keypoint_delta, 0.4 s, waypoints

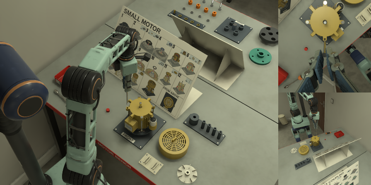R -41 1146 939, 0 100 0, 36 0 -93, 9. Base. Camera 1458, 1 78 62, 100 -1 0

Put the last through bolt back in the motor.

R500530501504501491498501507
